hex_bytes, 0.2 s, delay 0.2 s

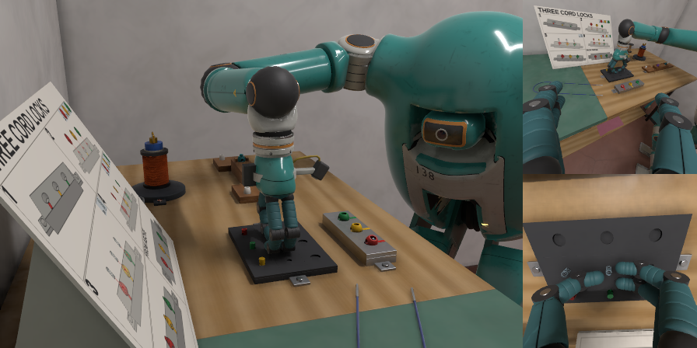R 14 328 708, 0 100 -1, 26 0 -97, 14, tips 0 -16 129, 12 15 131, -12 15 131. L 383 122 549, -91 33 26, 24 -8 97, 126, tips 0 75 145, 12 -74 147, -12 -74 147. Base. Camera 338, 0 29 96, 100 2 0

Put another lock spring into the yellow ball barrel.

801802805800800800FF880081F7FF8007D17FE8007D17FF800800800800800800000800800800800800800800800800800800800
